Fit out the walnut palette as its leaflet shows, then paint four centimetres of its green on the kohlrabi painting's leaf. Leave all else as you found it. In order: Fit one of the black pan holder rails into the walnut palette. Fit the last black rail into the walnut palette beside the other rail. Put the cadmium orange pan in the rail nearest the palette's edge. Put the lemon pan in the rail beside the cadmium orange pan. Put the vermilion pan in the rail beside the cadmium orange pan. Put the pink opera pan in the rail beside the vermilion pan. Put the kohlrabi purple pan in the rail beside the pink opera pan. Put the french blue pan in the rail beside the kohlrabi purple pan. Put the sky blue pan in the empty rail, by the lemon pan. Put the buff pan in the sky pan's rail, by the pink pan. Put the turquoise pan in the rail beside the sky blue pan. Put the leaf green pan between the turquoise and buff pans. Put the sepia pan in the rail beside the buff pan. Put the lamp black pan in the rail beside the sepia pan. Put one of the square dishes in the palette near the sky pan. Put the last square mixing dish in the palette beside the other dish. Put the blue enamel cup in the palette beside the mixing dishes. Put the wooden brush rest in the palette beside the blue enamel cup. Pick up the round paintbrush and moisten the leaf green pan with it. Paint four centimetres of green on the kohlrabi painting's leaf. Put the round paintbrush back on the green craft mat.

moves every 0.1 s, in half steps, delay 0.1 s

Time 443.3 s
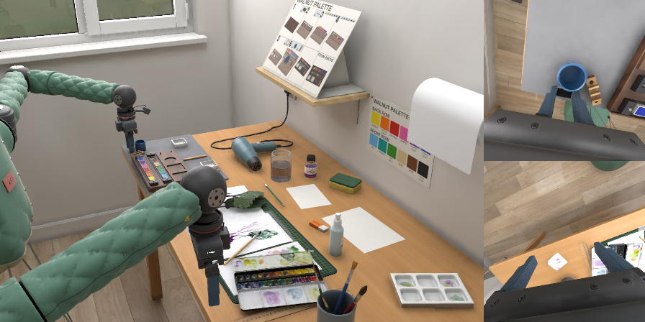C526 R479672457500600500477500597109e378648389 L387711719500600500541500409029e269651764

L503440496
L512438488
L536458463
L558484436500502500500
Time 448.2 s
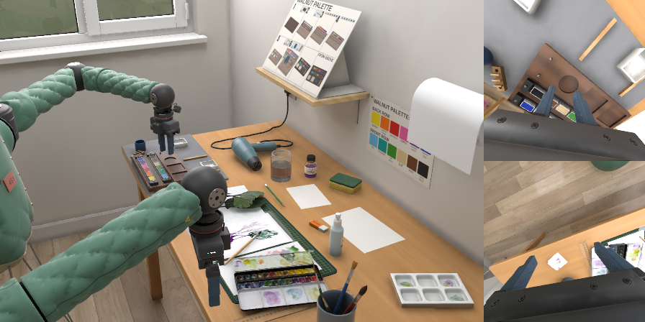C526 R479672457500600500477500597109e378648389 L429701687500600500577500436035e328649765

L544498490500466500500
L544498490500466500500
L544498490500464498500
L544498490500464498500
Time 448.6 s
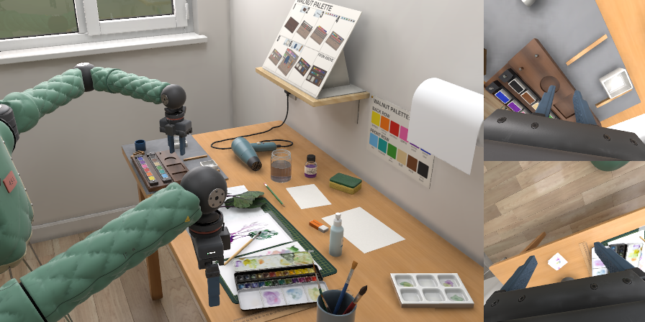C526 R479672457500600500477500597109e378648389 L439701685499600500591500459035e338649762

L544498490500466500500
L544498490500466500500
L544498490500466498500e549496481
L544496490500464498500e547496481
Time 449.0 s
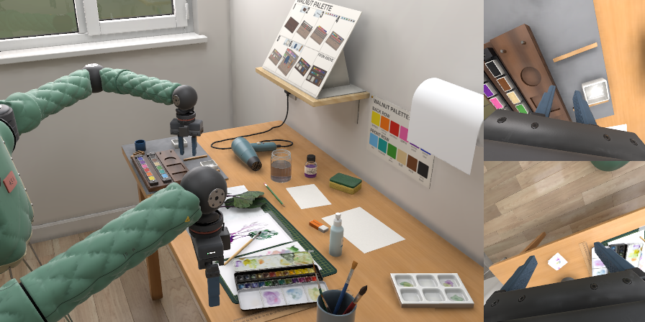C526 R479672457500600500477500597109e378648389 L449702682499600500599500484035e347649759

L544496490500464500500e550498479
L544500490500466500500e545502480
L544498490500466498500
L540500492500466500500
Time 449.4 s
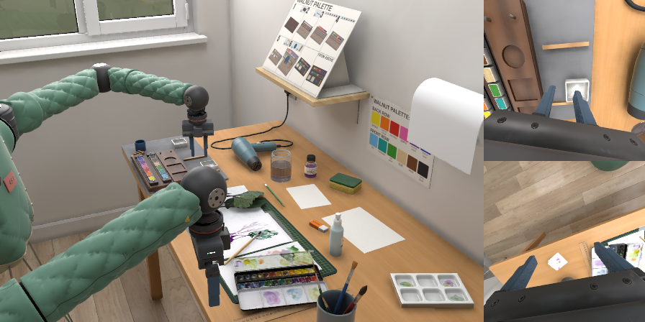C526 R479672457500600500477500597109e378648389 L459702680500600500599500511035e356648755

L531504494500468500500
L523514495500470498500
L510514497500482498500
L502508500
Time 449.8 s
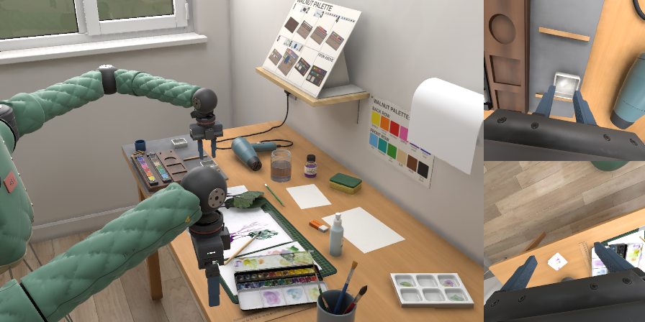C526 R479672457500600500477500597109e378648389 L466704678500600500594500534035e362649752

L498502502
L498500502
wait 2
L498498500
hold
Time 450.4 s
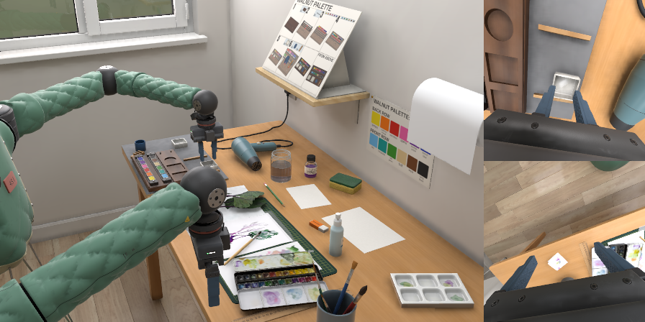C526 R479672457500600500477500597109e378648389 L466705678500600500594500534035e363649752

hold
hold
L498498502500498500527
hold
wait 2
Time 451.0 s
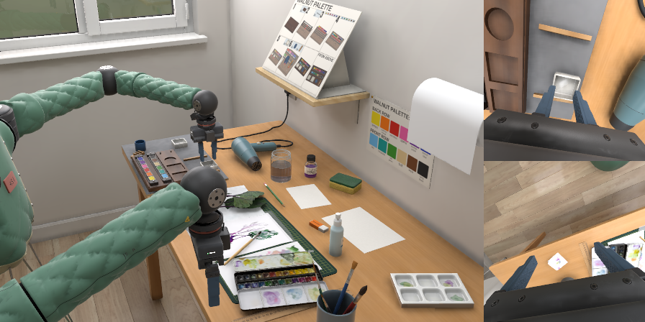C526 R479672457500600500477500597109e378648389 L466705678500600500594500535045e363650752

hold
hold
L500502502
L500512502
L500524502
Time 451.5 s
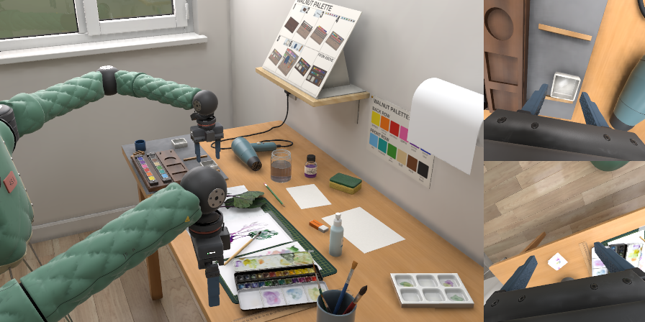C526 R479672457500600500477500597109e378648389 L466705678500600500594500535062e363650752

L498530502
L498524502
L498510502
hold
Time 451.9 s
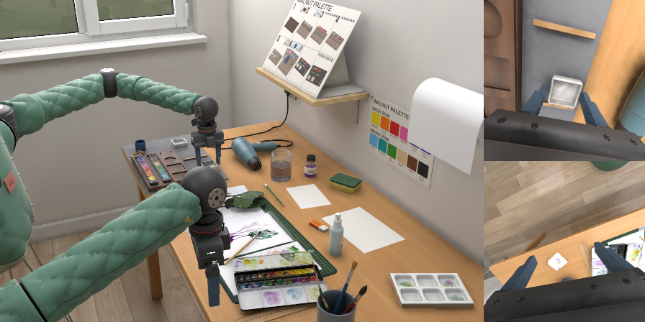C526 R479672457500600500477500597109e378648389 L466711678500600500594500535062e363652752

hold
hold
L498498502498500500460
L498498502498500500460e507496497
L498498502500500500460
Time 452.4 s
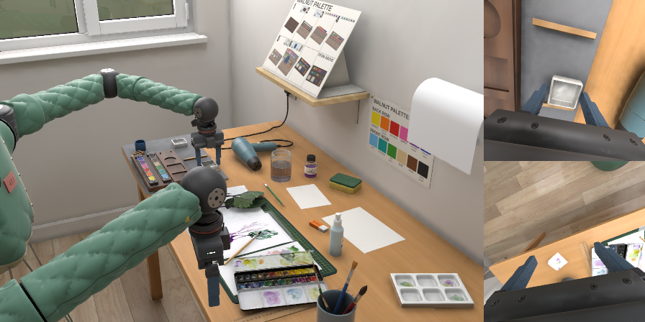C526 R479672457500600500477500597109e378648389 L466711678500600500594500535056e363653752

L498498502500500500490
L498494500500500500490
L498470502500500500490
L494448497
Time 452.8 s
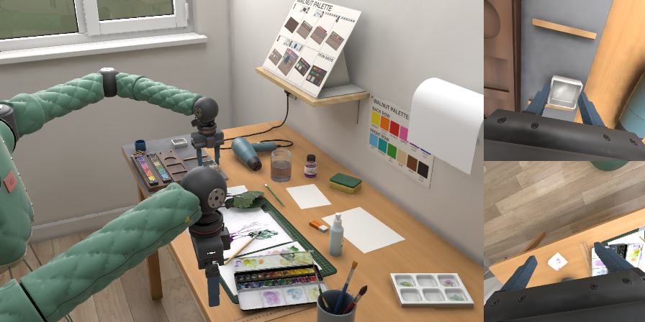C526 R479672457500600500477500597109e378648389 L466711678500600499594500535053e363651752

L479440481500498500500
L461444460
L446464442500498500500
L433488430e504494499
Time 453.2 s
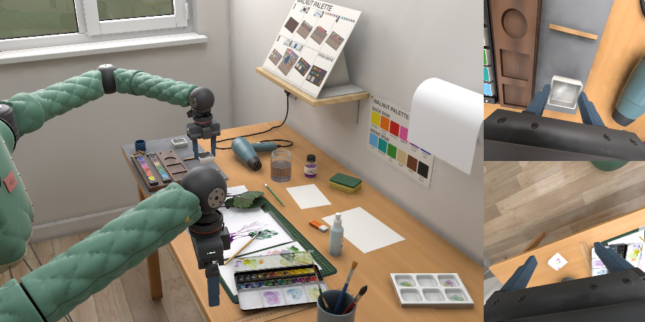C526 R479672457500600500477500597109e377648389 L462700674500600500593500536053e362648752

L428498425e509494495
L432500427500498500500
L449514446
L470524469498498502500
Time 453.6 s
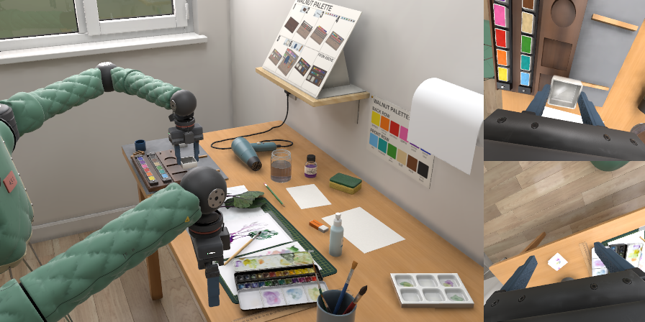C526 R479672457500600500477500597109e378648389 L448699658501600500593499537053e363646752

L484522488
L492514497
L498504502
L498500502
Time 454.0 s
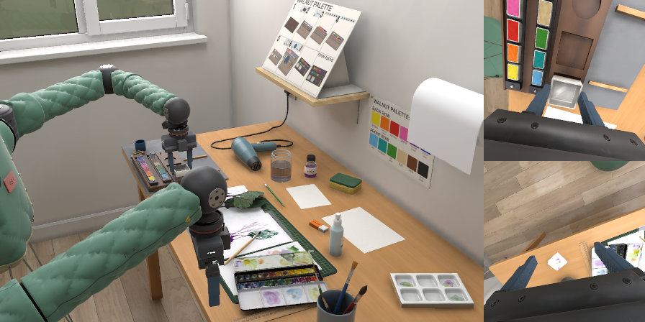C526 R479672457500600500477500597109e378648389 L444703654500600499592500538053e363649751

hold
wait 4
L498500502
L497504504
L497506504
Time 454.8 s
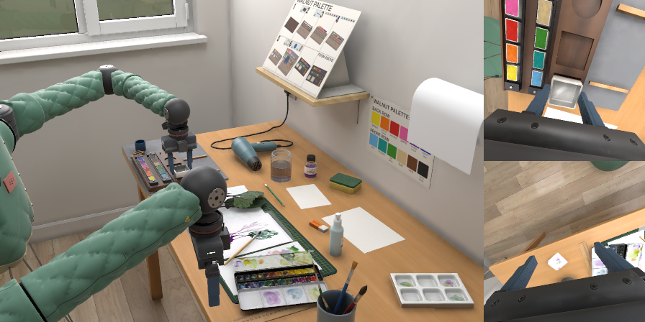C526 R479672457500600500477500597109e378648389 L444704654500600499592500538053e363649751

L498506502
L498506500
L498504500
L498506502
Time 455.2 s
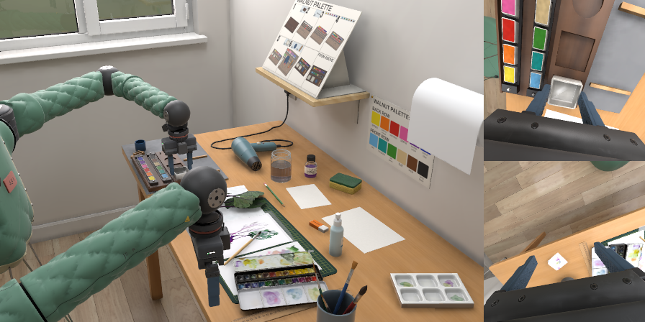C526 R479672457500600500477500597109e378648389 L444706654500600499592500538053e363650752

L498506502
hold
hold
L498502502500500500510
L498502502500500500509
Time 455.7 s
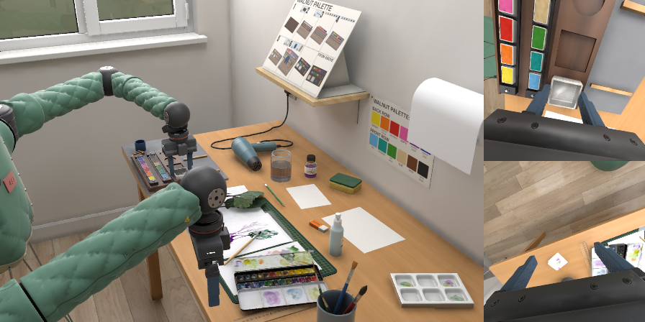C526 R479672457500600500477500597109e378648389 L444707654500600499592500538053e363650752

hold
hold
L498494502
L497470506
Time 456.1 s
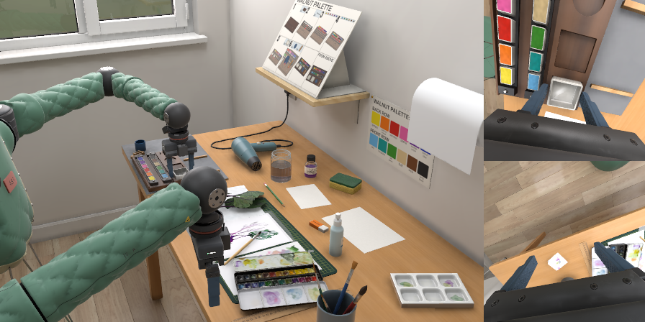C526 R479672457500600500477500597109e378648389 L444708654500600500592500538062e363651752

L495452518
L490462553e465486517
L487482591e437492529
Re510498503 L484494611e423500531
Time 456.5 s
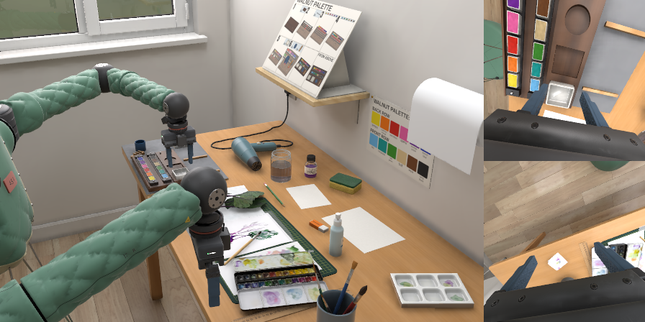C526 R479672457500600500477500597109e378648389 L443700662500600500592500538062e358648754

L484498613e425504529
L484498613
L484498609
L484496611
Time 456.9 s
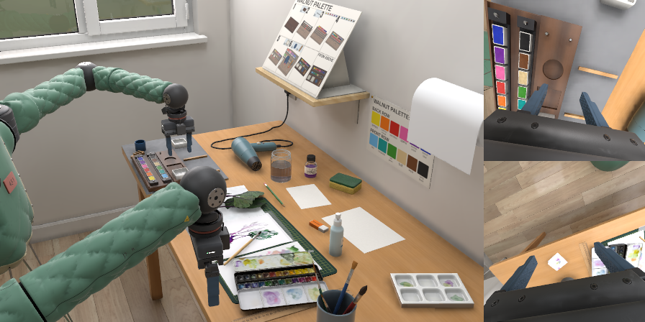C526 R479672457500600500477500597109e378648389 L439700686500600499592500538062e340648761

L484498611e441502514
L484500609e444498512
L484498609
L484498609
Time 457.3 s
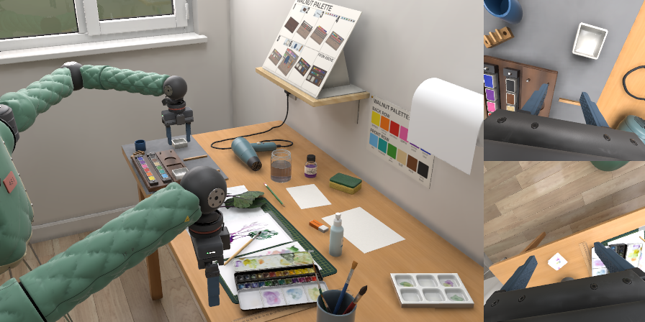C526 R479672457500600500477500597109e378648389 L436700711500600499592500538062e324649765

L484500607502502500500
L488512581
L492522553
L497518524
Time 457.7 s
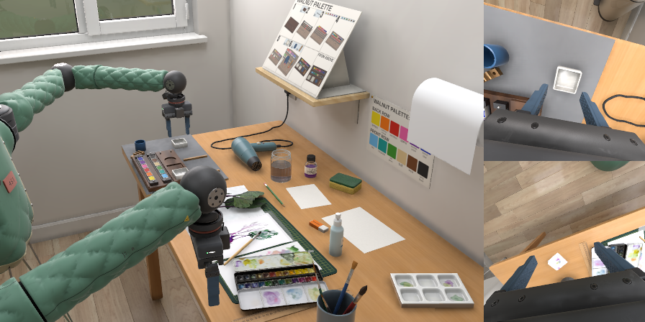C526 R479671457500600500477500597109e378648389 L434702731500600500593501537062e313650767

L497510508
hold
L498500500
hold
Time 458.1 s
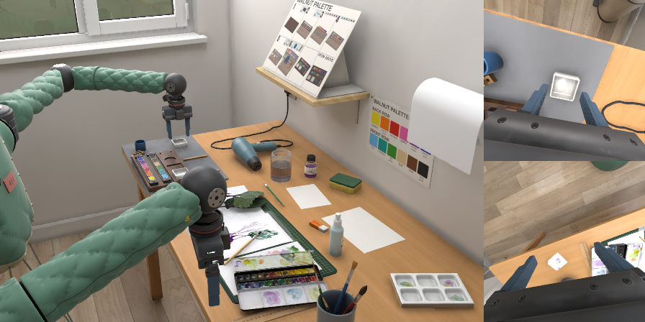C526 R479672457500600500477500597109e378648389 L434705733500600500593500537062e312651767

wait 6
L498498500
hold
hold
L498508500
L498520498
L498528500e508504501
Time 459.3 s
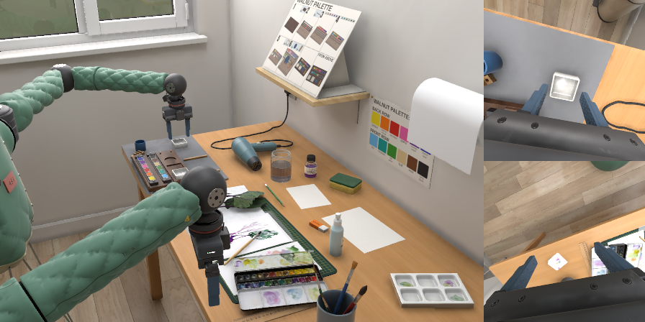C526 R479672457500600500477500597109e378648389 L434706733500600500593500537062e312651767

L498528500e508500501
L498516500
L498504500
hold
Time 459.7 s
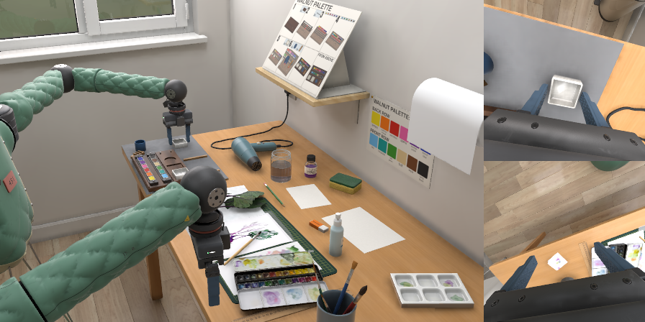C526 R479672457500600500477500597109e378647389 L434711732500600500593500537062e312651767

hold
L498498502500500498460
L498498502500500498460
L498498500500500500460
L498498500500500500460
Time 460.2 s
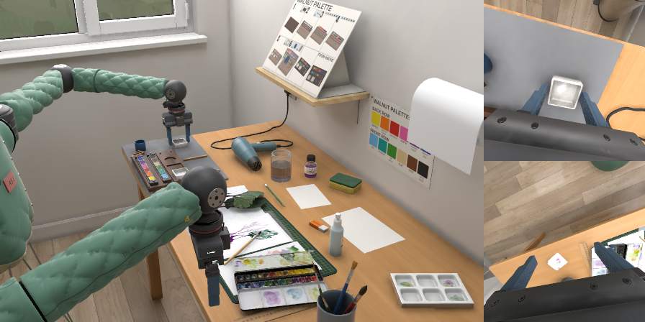C526 R479672457500600500477500597109e378647389 L434711733500600500593500537056e312652767

L498498500498500500490
L498498500498500500490
L498484500500500500490
L498460500
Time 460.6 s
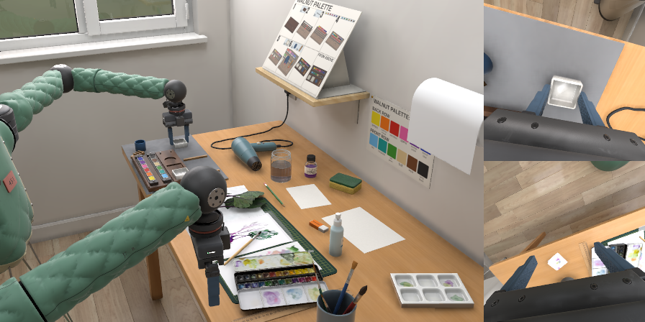C526 R479672457500600500477500597109e378647389 L434711732500600499593500537053e312652767

L499440490
L500432472
L502446446
L504472420
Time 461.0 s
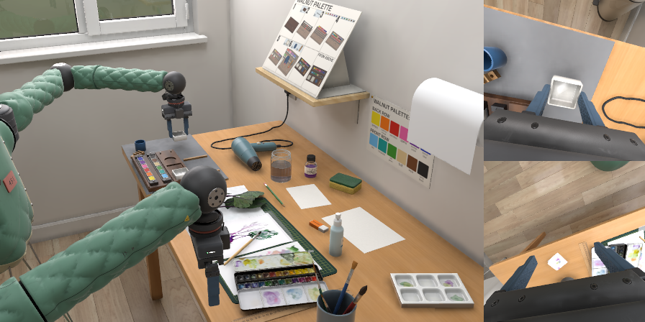C526 R479672457500600500477500597109e378647389 L434701730501600500593500537053e313650767

L504492404e554492492
L505498400e558492490
L505498400e558496490
L502498403e560502489
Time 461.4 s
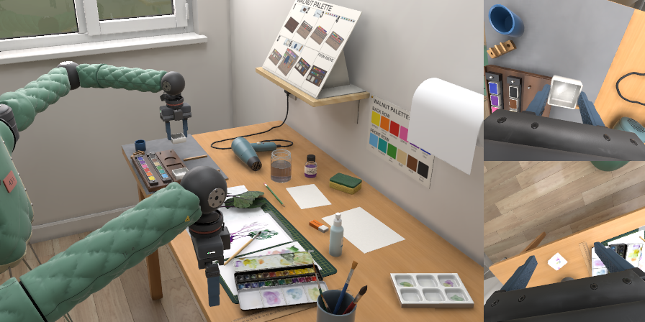C526 R479672457500600500477500597109e378648389 L435697710500600500593500537053e322648766

L502496401e569498484
L505500400e569496484
L505498400
L504498404500498500500
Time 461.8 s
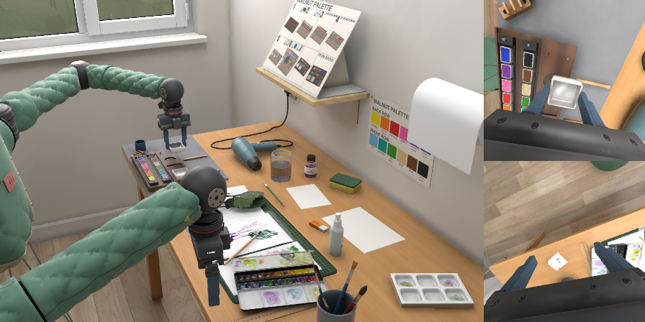C526 R479672457500600500477500597109e378648389 L436698688500600500593500537053e334647763

L503508424
L499526453
L499530482498500500500
L499518496
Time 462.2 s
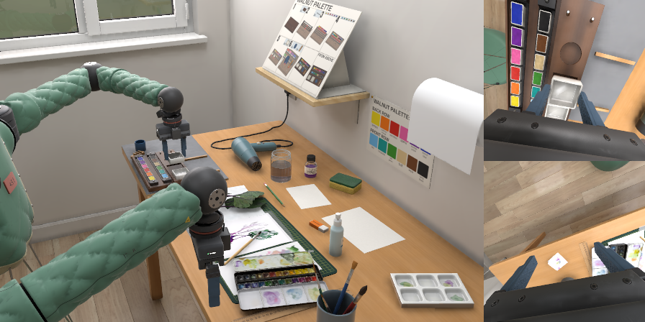C526 R479672457500600500477500597109e378648389 L437701671500600501592500538053e346648759

L498506502
L498502502
hold
hold
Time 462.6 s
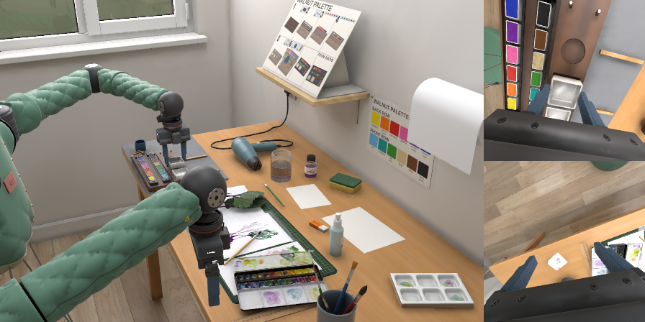C526 R479672457500600500477500597109e378648389 L437704670500600500592500538053e347649759

L498498502
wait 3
L496500501
L496504501
L498506502
